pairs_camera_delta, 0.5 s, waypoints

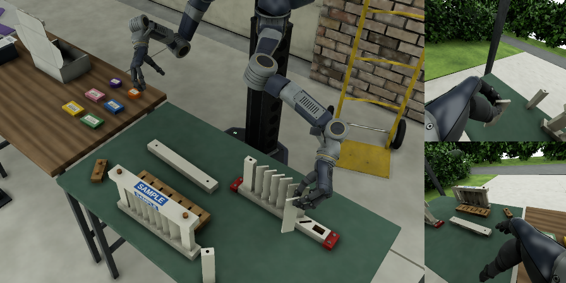R -237 -246 1598, 54 80 26, -57 58 -58, 96, tips 15 -12 123, 21 106 124, 4 106 125, -13 107 122, -28 104 102. L 244 171 1151, -72 64 26, -32 -64 70, 2, tips 14 -37 124, 24 -53 126, 6 -55 125, -10 -42 56, -22 -42 51. Base. Camera 1109, -2 -72 -69

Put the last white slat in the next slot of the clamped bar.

R: position x=+0 y=+0 z=+0 | L: position x=+66 y=-19 z=+43 rotation rx=-1.0 ry=+7.2 rz=+6.3 grip=-2 thumb thumb_x=+2 thumb_y=-15 thumb_z=-5 index index_x=-2 index_y=+8 index_z=-3 middle middle_x=+0 middle_y=+7 middle_z=-3 ring ring_x=+0 ring_y=+0 ring_z=+0 little little_x=+1 little_y=+0 little_z=+1 | base forward=+0 left=+0 turn_left=+0.0
